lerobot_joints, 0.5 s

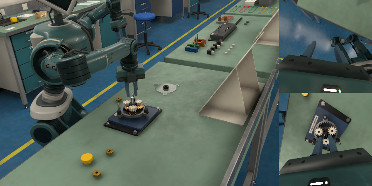R joints 120 60 -112 130 -73 79 -36, 338 -202 124, -1 10 -99, 98 20 1, 20. L joints 140 97 -108 141 -73 103 27, 272 326 186, 19 -8 -98, -36 -93 0, 61. Torso joints 355. Base. Camera 427 -1245 669, -5 88 -46, 100 2 -6
{"right_j1.pos": 119.7, "right_j2.pos": 60.2, "right_j3.pos": -112.2, "right_j4.pos": 129.7, "right_j5.pos": -73.3, "right_j6.pos": 79.0, "right_j7.pos": -36.2, "right_grip.pos": 18, "left_j1.pos": 140.5, "left_j2.pos": 96.7, "left_j3.pos": -108.2, "left_j4.pos": 141.0, "left_j5.pos": -72.9, "left_j6.pos": 103.1, "left_j7.pos": 27.4, "left_grip.pos": 56, "t1.pos": 354.5, "forward.pos": 0.0, "left.pos": 0.0, "turn_left.pos": 0.0}

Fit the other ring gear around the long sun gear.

{"right_j1.pos": 120.0, "right_j2.pos": 62.0, "right_j3.pos": -112.3, "right_j4.pos": 129.5, "right_j5.pos": -73.5, "right_j6.pos": 79.8, "right_j7.pos": -35.4, "right_grip.pos": 55, "left_j1.pos": 140.5, "left_j2.pos": 96.6, "left_j3.pos": -108.2, "left_j4.pos": 141.1, "left_j5.pos": -72.9, "left_j6.pos": 103.1, "left_j7.pos": 27.5, "left_grip.pos": 56, "t1.pos": 354.5, "forward.pos": -0.1, "left.pos": 0.2, "turn_left.pos": 0.0}
